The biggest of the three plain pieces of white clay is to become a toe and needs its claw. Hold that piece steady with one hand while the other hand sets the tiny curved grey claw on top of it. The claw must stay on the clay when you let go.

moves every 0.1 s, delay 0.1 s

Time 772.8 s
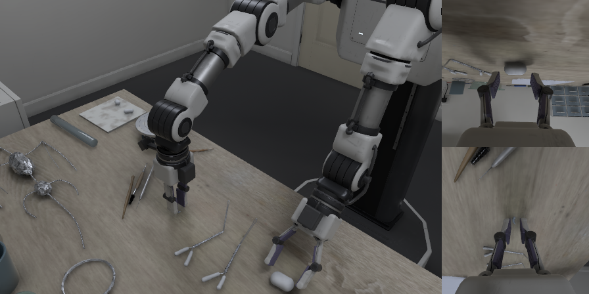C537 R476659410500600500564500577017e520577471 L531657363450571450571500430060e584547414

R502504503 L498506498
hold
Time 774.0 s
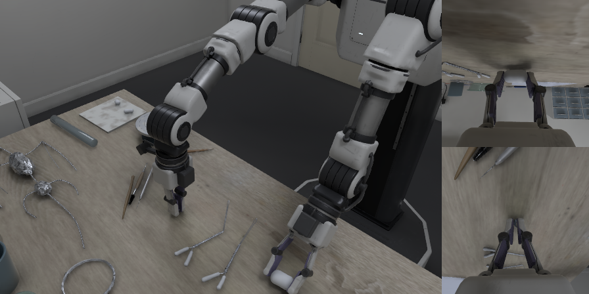C537 R476659409500600500562501578006e520578471 L530658362450571450571500430043e584548413

R503480504 L501471501
L500476501
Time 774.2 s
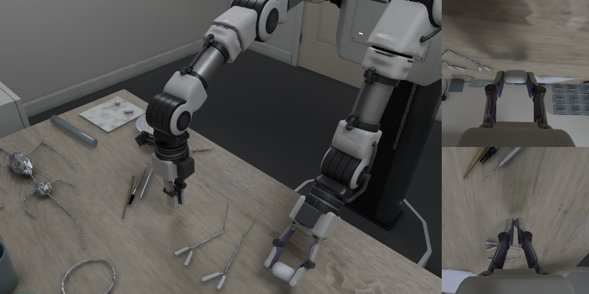C537 R476654409499600499562501578006e520571471 L530653362450570450571500430043e584543415

L501486500
hold
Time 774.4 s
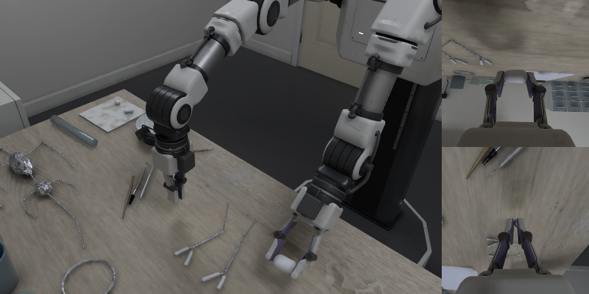C537 R476651410499600499562501578006e520569470 L530648362450570450571500430043e585539416

L501498500
R502498502
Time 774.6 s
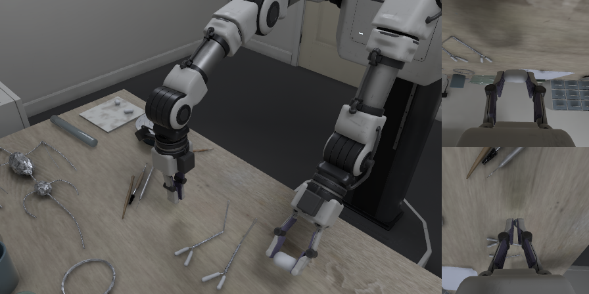C537 R476651409500600499562501578006e520569471 L530645362450571450571500430043e585538417

hold
hold
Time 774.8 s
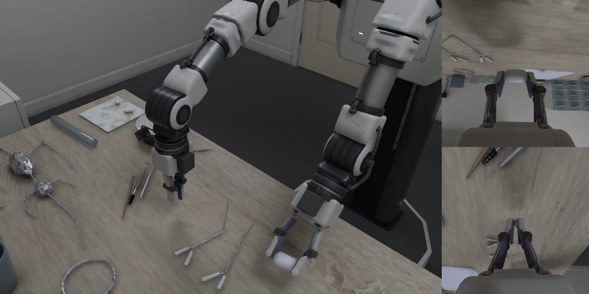C537 R476651409500600499563501578006e520569471 L530645362450571450571500430043e586538417

R504493501500505499500 L497496505500504500500
R506487500500510499500 L492492510500509500500
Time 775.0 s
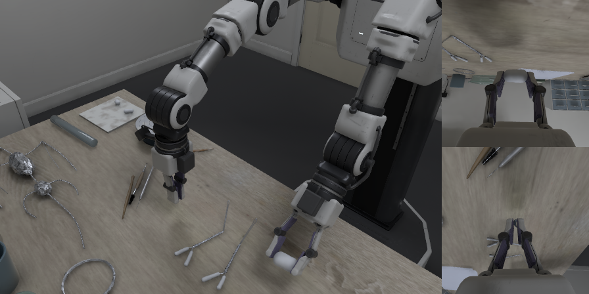C537 R476651409500600499563501578006e520569470 L530645362450571450571500430043e586538417

R508480499500515498500 L487487515500515500500
R510476499501518497500 L485486518500518500500
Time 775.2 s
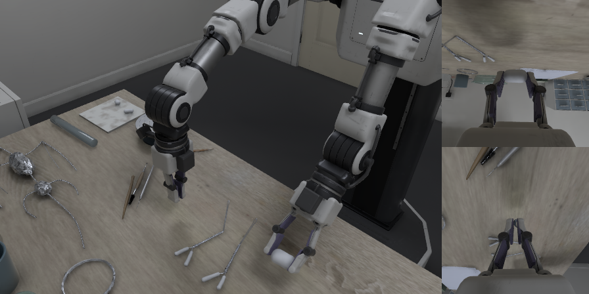C537 R477649409500600500567500574006e521567470 L528644364448571452567500426043e586537417

R510474499501521496500 L483487520500520500500
R511475499501521496500 L482490520500520500500
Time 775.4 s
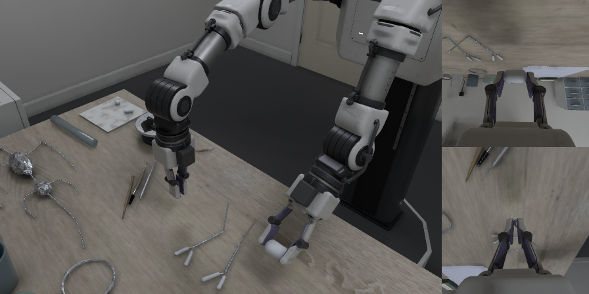C537 R478645408502600500575499566006e521565470 L525642367443571458559500419043e586535418

R511479499500521496500 L482494520501520500500
R511480498500521497500 L483497520501520501500
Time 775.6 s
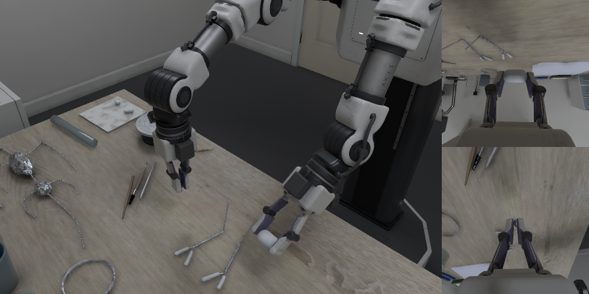C537 R480641408504600500582497557006e522562470 L523640370439571464550499414043e586534419

R511481498501521497500 L483499521501521501500
R511481498501521496500 L483499522500521500500
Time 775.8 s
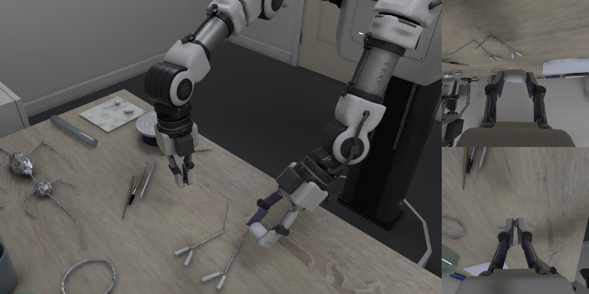C537 R482636407506600499590495542006e522559470 L518639374434571474536500407043e586534418

R510483498501521496500 L483499522500521500500
R510483499500520496500 L483499521500521500500
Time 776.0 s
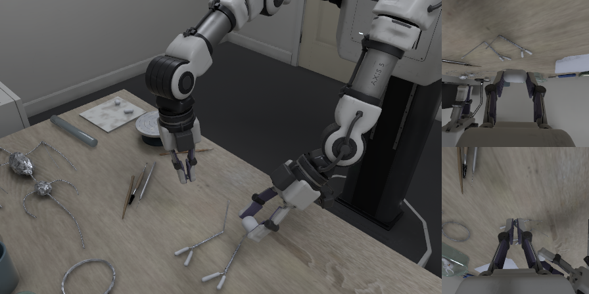C537 R483634406508600499594493532006e523557470 L515639377432571481526500404043e586535418

R510483499500520497500 L484499521501521501500
R510483498500521496500 L484499521501520501500
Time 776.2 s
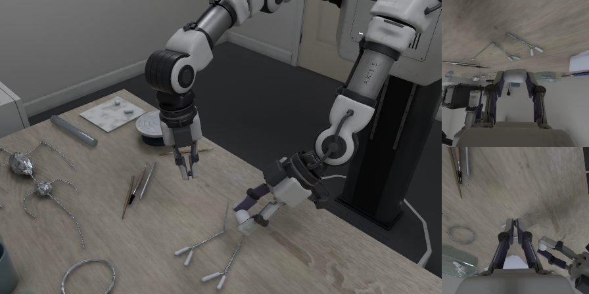C537 R485630405510599498598490516006e524556470 L511639382430571493510499400043e585537418

R510483498501521496500 L484499521501520500500
R510485498501521496500 L483499521500521500500
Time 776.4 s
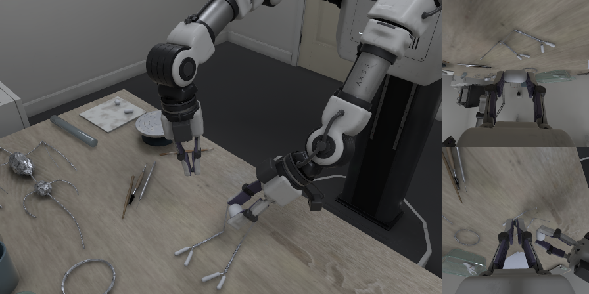C537 R487627405512599496599488502006e524552470 L508639386429571502497500400043e585539417

R510489499501519497500 L484500521500521500500
R509495498500518497500 L484499521500520501500
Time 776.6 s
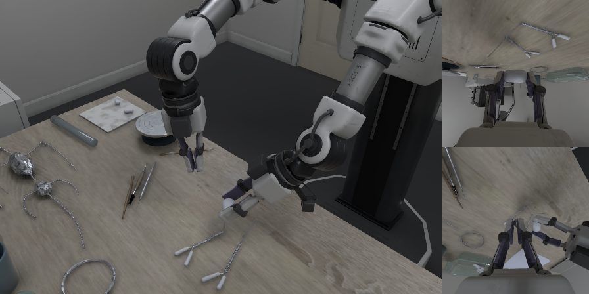C537 R488624404514599495598485488006e525551470 L504639390431571512483500401043e584541416

R508500499500516497500 L485499521501520501500
R507504499500514497500 L485499520500519501500
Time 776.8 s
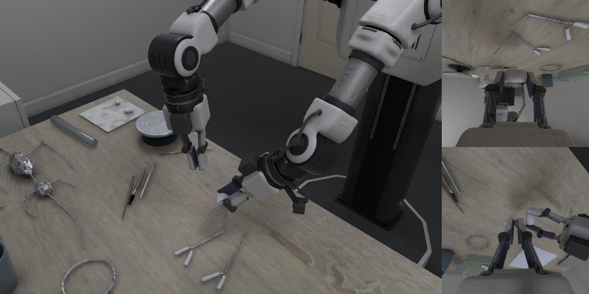C537 R490623403515599494596484476006e526549470 L501639394433571521470500405043e583544416

R507508499500513497500 L488500516500516500500
R508511499500513498500 L491499512500511500500
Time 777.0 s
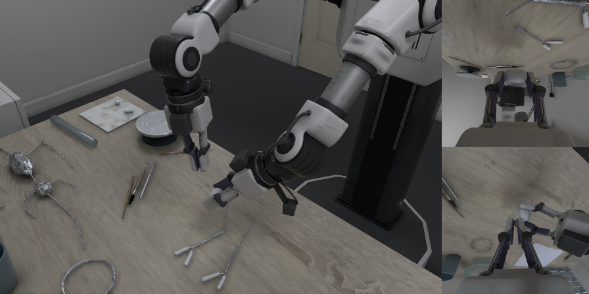C537 R491623403516598492592482466006e526548470 L498639397436571530458500409043e582548416

R507510499500513498500 L496498507501506500500
R506508500500511498500
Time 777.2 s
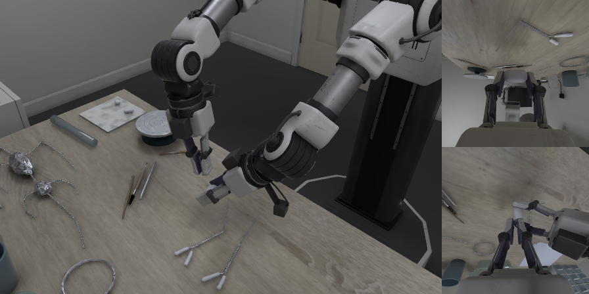C537 R492626402517598491589480458006e526549470 L496639400439571535450500413043e581551416

R504504501 L502499502500501501500
R503502501500502500500 L501499501
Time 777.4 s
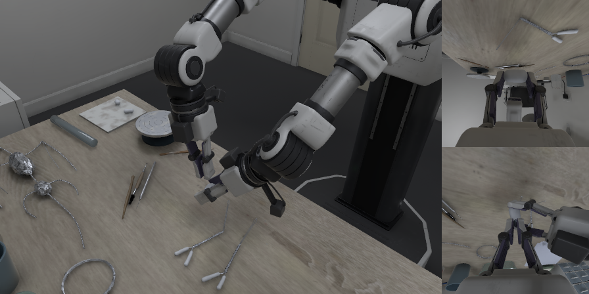C537 R493627402518598490586480453006e526549470 L495639400440571537449501414043e581552416

hold
hold
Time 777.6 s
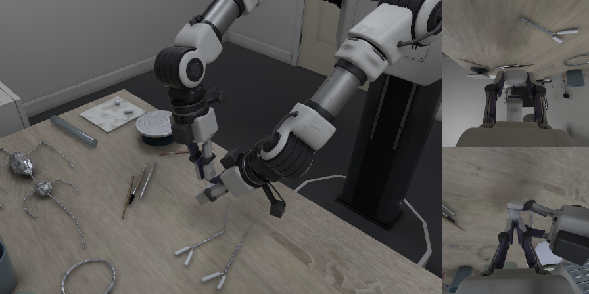C537 R493628402518598489584479450006e526549470 L495639400439571537448500415043e581552416

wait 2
L502499501
L503498501
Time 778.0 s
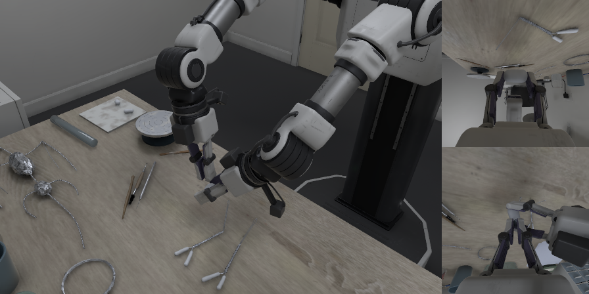C537 R493628402518598489584479450006e527549470 L495639400439571537448500415043e581552416

hold
hold
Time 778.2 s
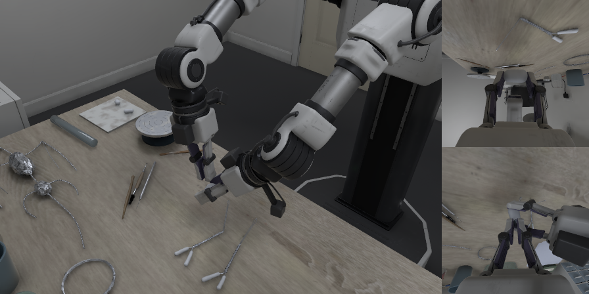C537 R493628402518598489584479450006e527549470 L495639400439570537448500414043e581552416

hold
R502506501
R503512500500501500500
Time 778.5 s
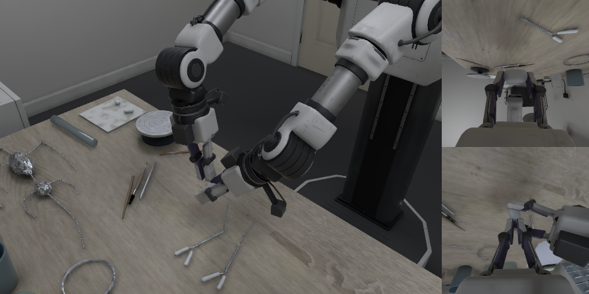C537 R493628402518598489584479450006e527549470 L496639400439570537448500414043e581552416

R504514500
R504510500
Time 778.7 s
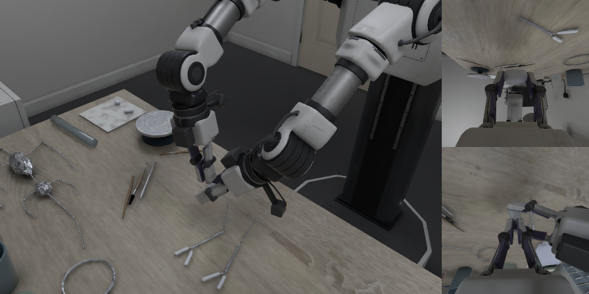C537 R494630402518598489584479450006e526550469 L496639400439571537448500414043e581552416

R503507501
R502505501
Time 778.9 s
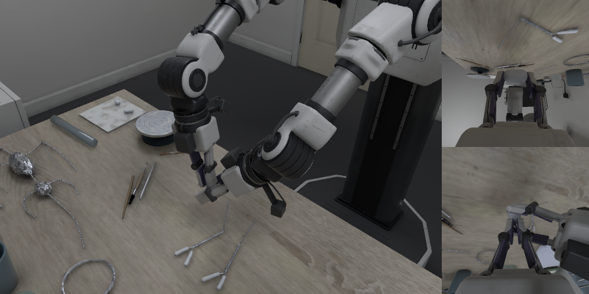C537 R494633401518598490584479449006e526552469 L495639400439571537448500414043e581552416

R502503501
hold
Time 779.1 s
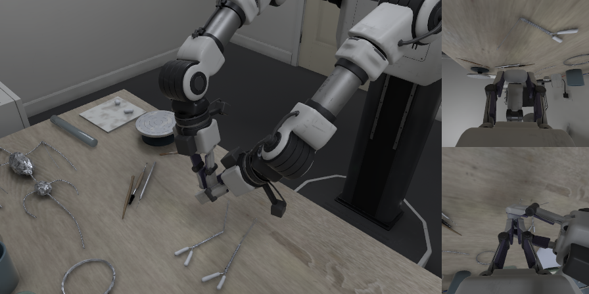C537 R494634401518598490584479449006e526553469 L496639400439571537448500414043e581552416

R501497501
R501495502
